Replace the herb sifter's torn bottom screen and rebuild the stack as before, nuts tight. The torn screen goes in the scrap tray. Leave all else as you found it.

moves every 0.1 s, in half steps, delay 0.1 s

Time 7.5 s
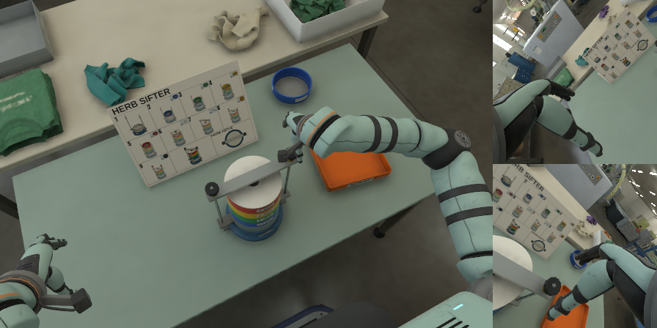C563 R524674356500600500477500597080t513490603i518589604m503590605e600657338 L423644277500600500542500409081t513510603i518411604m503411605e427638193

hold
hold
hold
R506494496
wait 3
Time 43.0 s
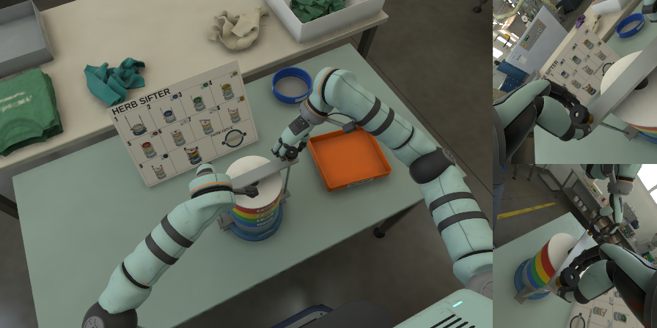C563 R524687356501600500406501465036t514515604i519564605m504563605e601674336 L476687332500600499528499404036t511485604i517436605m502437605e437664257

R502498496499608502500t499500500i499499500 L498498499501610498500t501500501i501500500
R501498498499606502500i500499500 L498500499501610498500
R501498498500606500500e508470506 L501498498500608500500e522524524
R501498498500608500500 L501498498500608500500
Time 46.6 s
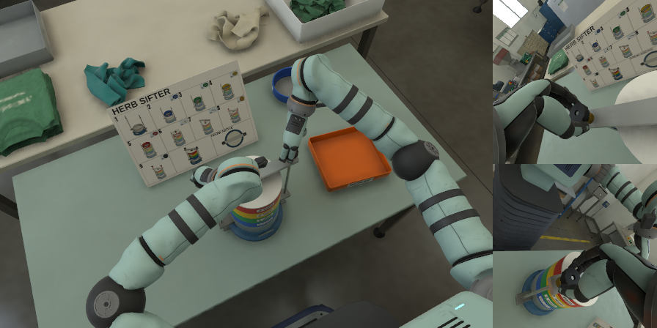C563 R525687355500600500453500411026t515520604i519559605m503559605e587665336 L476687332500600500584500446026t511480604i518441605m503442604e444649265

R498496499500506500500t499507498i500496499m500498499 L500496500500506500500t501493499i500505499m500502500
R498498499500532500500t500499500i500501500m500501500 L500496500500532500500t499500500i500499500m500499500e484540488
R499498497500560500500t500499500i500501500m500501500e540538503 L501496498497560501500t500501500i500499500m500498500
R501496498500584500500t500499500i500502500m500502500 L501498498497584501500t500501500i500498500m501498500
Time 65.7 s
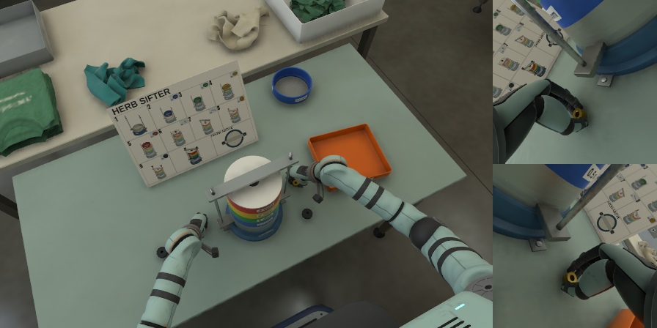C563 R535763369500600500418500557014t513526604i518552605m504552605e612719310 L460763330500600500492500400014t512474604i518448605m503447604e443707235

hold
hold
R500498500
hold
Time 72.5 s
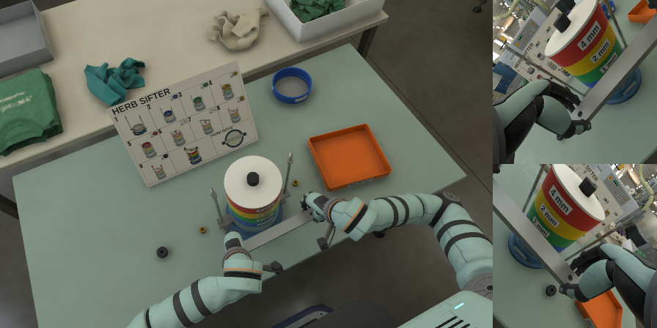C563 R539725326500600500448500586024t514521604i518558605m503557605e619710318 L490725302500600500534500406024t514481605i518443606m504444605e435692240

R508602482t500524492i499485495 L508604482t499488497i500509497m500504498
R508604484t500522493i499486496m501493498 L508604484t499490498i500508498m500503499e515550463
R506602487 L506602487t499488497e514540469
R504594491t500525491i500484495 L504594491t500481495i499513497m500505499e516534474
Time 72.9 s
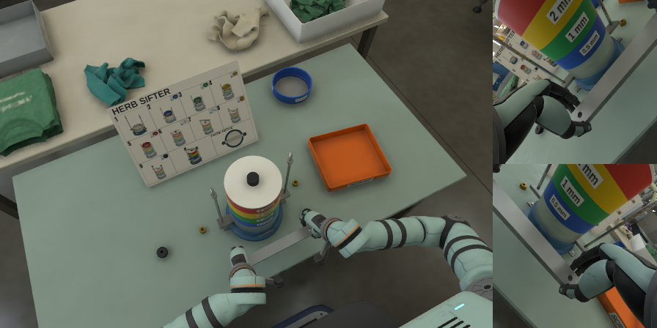C563 R540748322501600500448500586024t513521604i518558605m504557605e626717309 L491748299500600499534499406026t513482605i518443606m504444605e439704232

R503582493t501529489i499481494m500491497 L503582493t501470489i499520493m500509496e516528481
R502558496t501530488i499480493m500490496 L502558496t503463484i499525490m500512495e511520490
R501534498t501532487i499479492 L501534498t503464485e506512496
R501514498 L501514498t502466485i499524490e503504499
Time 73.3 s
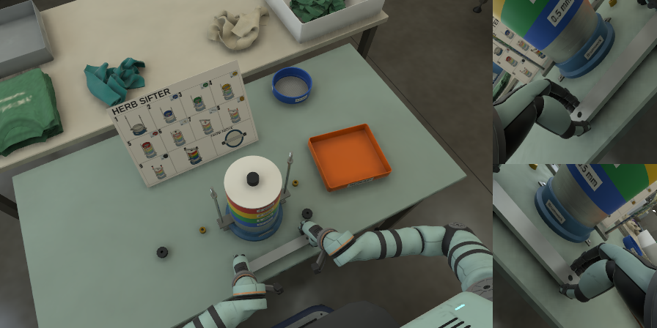C563 R540762322500600500448500586024t513521604i517558605m504557605e627719306 L492762298500600499533499406024t513480604i517444606m503444605e441708230

Lt502469488i500522492m500510496
Rm500490496 Lt501474491i501518494m500508497
Lt501478494i503515496m501507498
R502500501t501524492i500484495m500492497 Lt500485496i500511497m501505498
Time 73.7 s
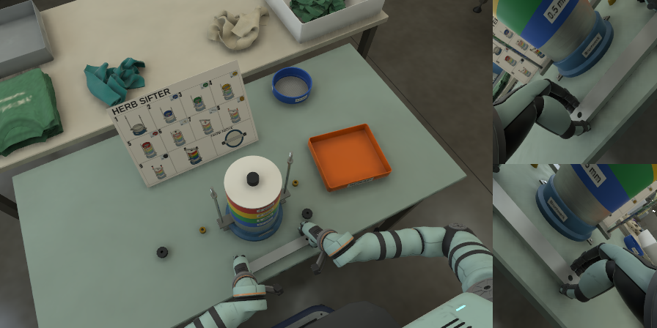C563 R540763322500600500448500586024t513521604i517558605m503557605e628719306 L492763298500600500533500406024t513481605i517444606m503445605e441709229

Rt500509498i500495499m500497499 L501502498500502500500t499494499i499504499m500502499
R502500501500502500500t500499500i500501500m500501500 Lt499500500i499500500m499500500
Rt500499500i500502500m500501500 Lt499500500i499498500m499498500
R501500498t500498500i500502500m500502500 Lt500501500i499498500m500498500
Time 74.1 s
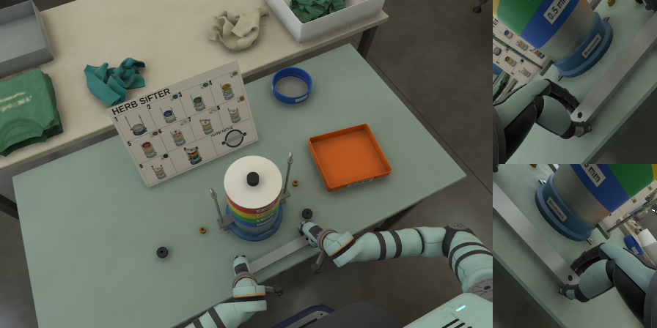C563 R540763322500600500449500586026t513520605i517559605m503558605e628719306 L492763298500600501533500405026t513483605i516443606m503444605e441709229

Rt500498500i500502500m500502500 Lt500502500i499497500m500497500
R501496498t500493500i500506500m500506500 L498498499t500505500i500493500m500495500
R500478500t499491500i500508500m500507500 L498482499t500508500i501489500m500491500
R500456500500498500500t499493500m500505500 L500460500t499508499i502488499
R501446498t500498500i501502500 L502432505500498500500t500503500i502495500m501495500
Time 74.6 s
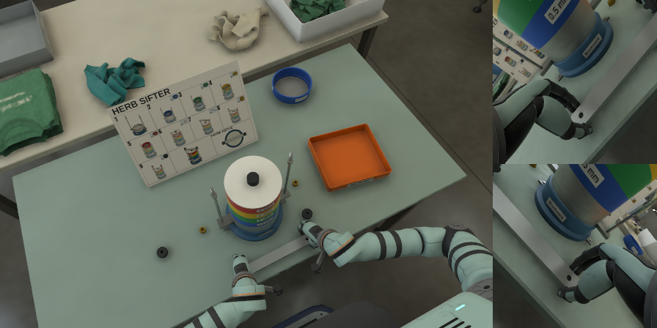C563 R540760322500600500449500586040t513513604i517566605m503565605e628719306 L492760298500600500533500405040t513488605i516435606m503437605e440708230

R501448498t500501500i501499500e496488514 L502412510t500499500i501500500e489472528
R501468498 L503402512e488464536
L501398516i500502500e490462540
R501496498 L501398518e491456544
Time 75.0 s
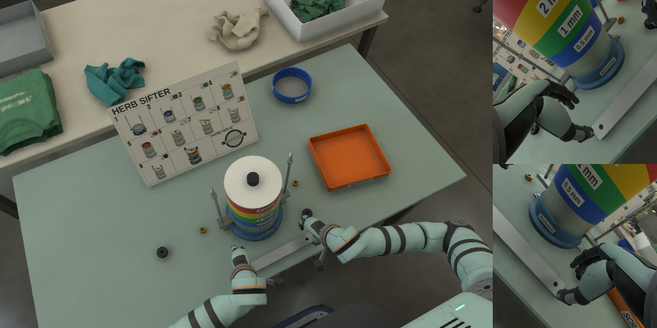C563 R541752322500600500448500585041t513513604i518566605m503566605e627718308 L492744300501600500533500406044t513489605i517432605m503434605e438703234

L501398516
L503398517
L503398521
L504402529
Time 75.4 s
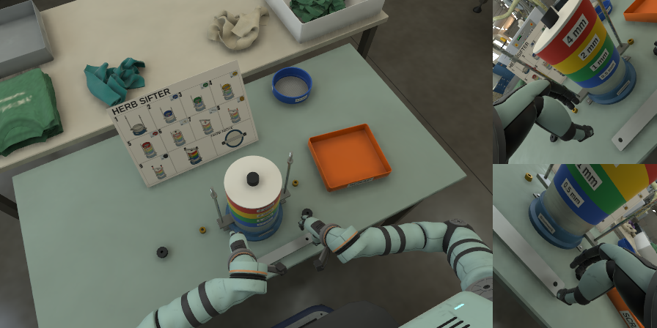C563 R540752322500600500448500586040t513513604i518566605m503566605e627718308 L492722304500600500533500406042t513488605i517433605m504433605e436692244

L507406536500502500500
L511410547500506500500
L514418555500510500500
L517434568500514500500e531478547
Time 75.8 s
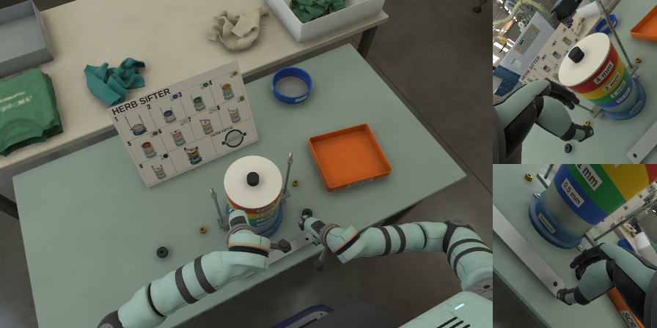C563 R541752322500600500448500586040t513513604i518566605m503566605e627718308 L493701313500600500531500405042t513488605i517433605m504433605e437677255

L518450579500518500500e543500549
L520468589502518501500
L521484592502518501500
L519510577503516499500
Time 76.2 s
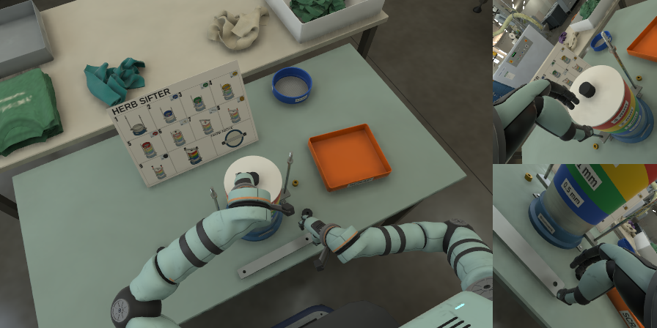C563 R541752322500600500448500586040t513513604i518566605m503566605e627717308 L497690330500600499519499402042t513488605i517433605m504433605e446673266

L515532558504514500500
L508540530
L502538505
L499524497
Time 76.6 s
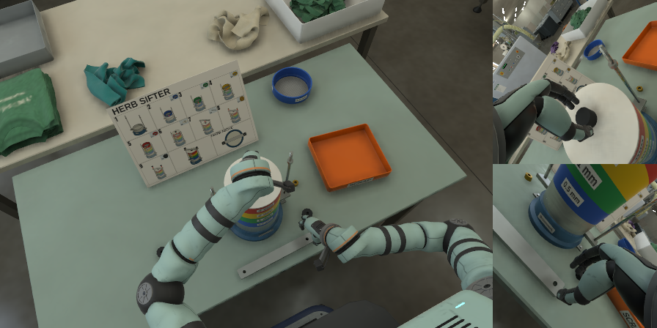C563 R541752322500600500448500586040t513513604i518566605m503566605e627718308 L501695344500600499510499400042t513488605i517433605m504433605e454679271

hold
hold
hold
L501498498500502500500t500494500i500506500m500506500
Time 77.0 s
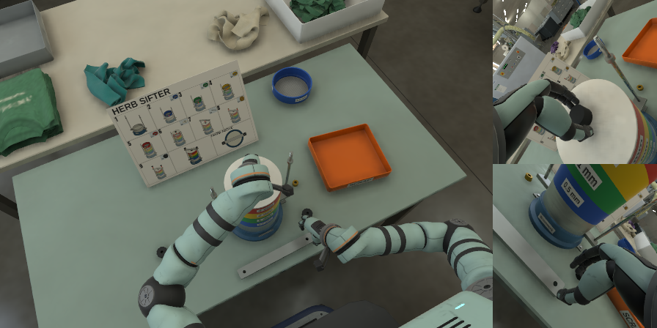C563 R541752322500600500448500586040t513513604i518566605m503566605e627718308 L500699344500600500510500400042t513488605i517433605m504433605e454681270

Lt500489500i500511500m500510500
Lt501486498i500508499m500504499
Lt500499500i500501500m500501500
Lt500495499i500504499m500502499
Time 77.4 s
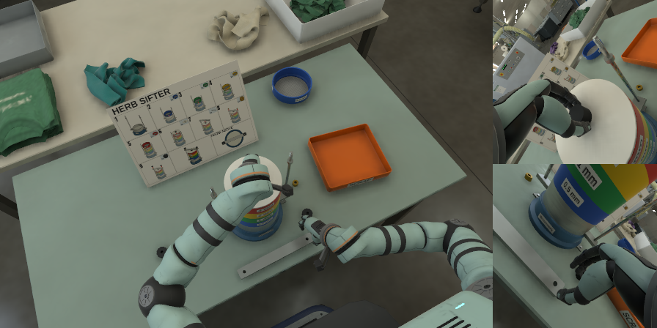C563 R541752322500600500448500586040t513513604i518566605m503566605e627718308 L501699344500600500509500400029t513481604i518440605m504439605e454681270

Lt502475491i499519494m500510497
Lt505457477i499530487m500517494
Lt507452469i499533483m501519492
hold
L500494496t506455472i498532484
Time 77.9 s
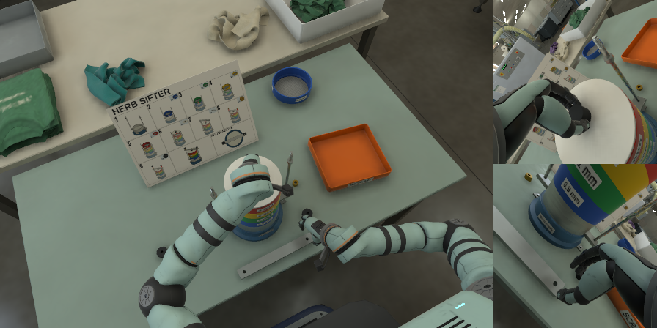C563 R541752322500600500448500586040t513513604i518566605m503566605e627718308 L501699344500600500509500400023t513478604i518443605m503442604e454681270

L500486496t505459477i498529487m500517494
L501476498t504464482i498525490m499514495
L501462498t504470487i498520493m499512496
L499452497500498500500t503478492i499515495m500509497
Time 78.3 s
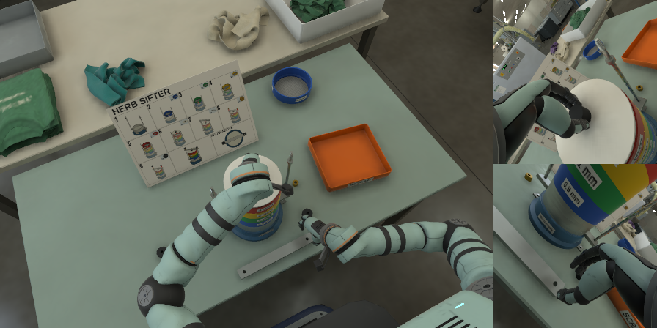C563 R541752322500600500448500586040t513513604i518566605m503566605e627718308 L500697344500600500509500400023t512478604i518443605m504441605e454680271

L499450497t502485496i500511497m501506498
L502458496t501490498i500508498m501505499
L502474496t501493498i499506498m501504499
Lt501490498i499506499
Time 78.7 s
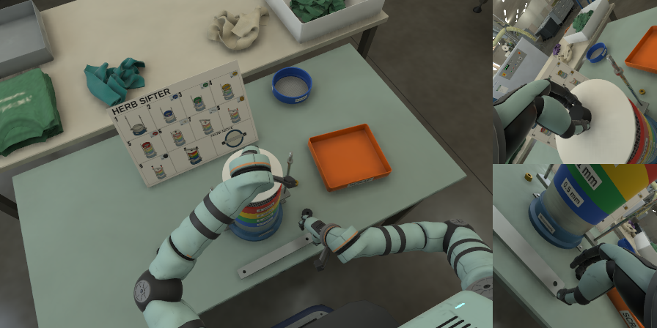C563 R541752322500600500448500586040t513513604i518566605m503566605e627718308 L501688344500600500510500400025t513480604i518443605m503441605e454673272

Lt501485496i499509498m500505498
Lt502477492i499514496m500508497
L499496497t504466485i499522491m500512495
hold
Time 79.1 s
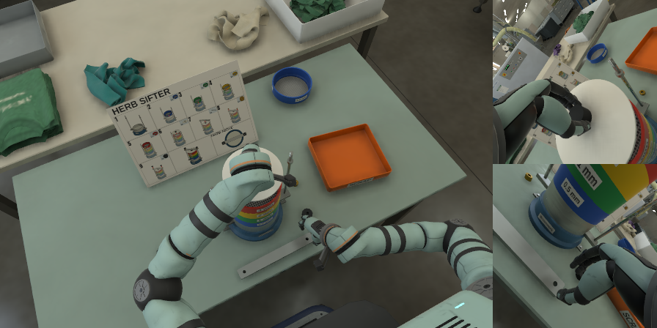C563 R541752322500600500448500586040t513513604i518566605m503566605e627718308 L501687344500600500510500400025t513480604i518443605m503442605e454673273

L499496497t503466485i499523491m501513495
Lt503467486i499522492
L499496497t503471488i500520493m501511496
Lt502475491i500517495m501510497
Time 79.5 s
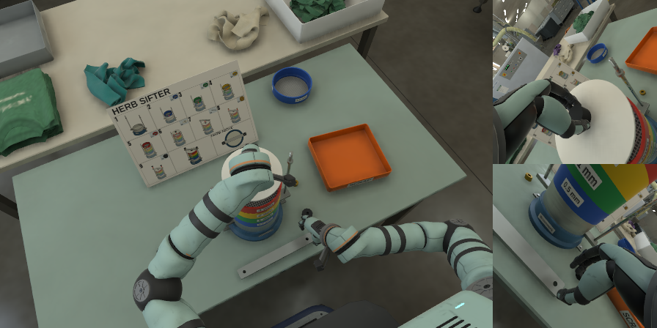C563 R541752322500600500448500586040t513513604i518566605m503566605e627718308 L500687344500600500510500400024t513479604i516443605m503442605e454673273

Lt501479494i500514496m501508498
Lt501482495i499512497m501507498
Rt500499500i500502500 Lt500484496i499511497
Rt500489501i500514499m500508500
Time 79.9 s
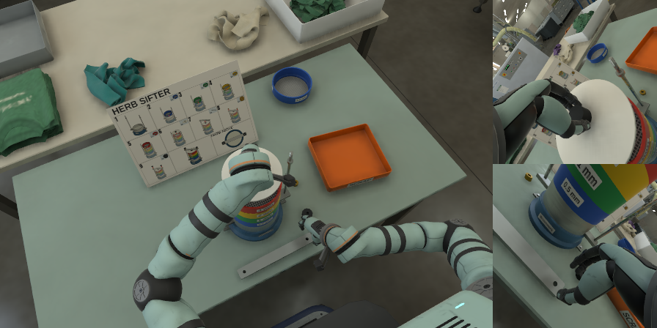C563 R541752322500600500448500586040t513513604i518566605m503566605e627718308 L500687344500600500510500400024t513480604i518443605m503442605e454673272

Rt499472497i500530494m500523497 Lt501483495
Rt500462488i500538486m500537490
Rt499466484i500532485m500535487
Rm500522490
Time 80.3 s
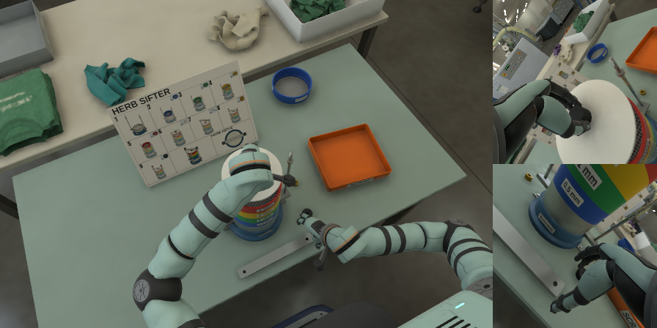C563 R541752322500600500448500586080t513483601i518598598m503593601e627718308 L500687344500600500510500400025t513480604i517443605m503442605e454673272

Rt500491492m500512493
hold
hold
R500474500t500505504i500494505m500494505 L498470495
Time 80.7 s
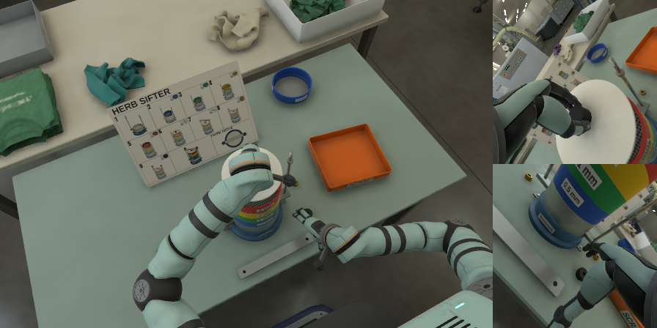C563 R541752322500600500448500586080t512470590i518610590m503610592e627718308 L500687344500600500510500400025t513480604i517443605m503442605e454673272

R500448500t500510508i500488509m500488509 L492446488t501482495e496474503
R498422499t500511509i500487510m500488509 L475438464
R496404500t500509506i500494504m500495504 L457442440
R493396501t500505503i500495503m500496502e459478536 L440460426
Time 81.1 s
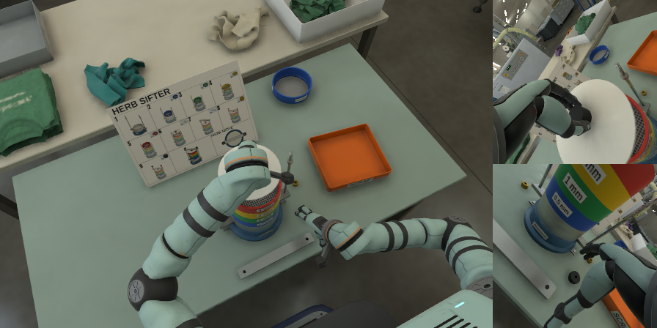C563 R541742322500600500448500585080t512477596i518601597m503601599e625717310 L498678341500600500510500400025t513480604i517443605m503442605e451668271

R489394504t500502501i500495502e452466546 L427478420
R486394511t501511504i499484506m500490503e449452553 L422490422
R482396514501498498500t500496498i500499501m500499501e456418570 L420494425
R477400520501496498500t500499500i500503499e466396573 L421506428497500501500
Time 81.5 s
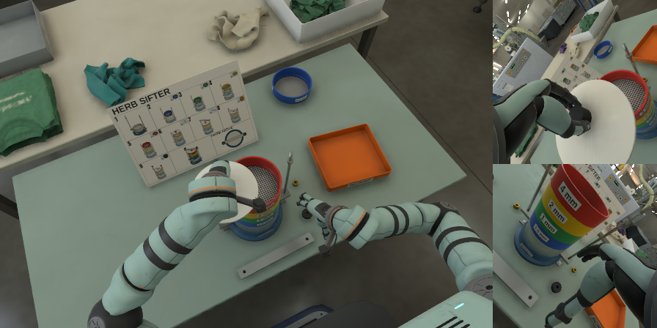C563 R539719324499600500448500585080t513483600i518593601m503596601e616710319 L483673324500600501510501400025t513480604i517443605m503442605e437665257

R471406529500494500500t500512503i500495501m500497500e466408555 L428522431
R459418541500492500500t501500500i500503498m500502499e454444532 L440550444
R446434550500490500500t500498499e442474515 L454578457
R435454558500490500500e434494500 L468594470
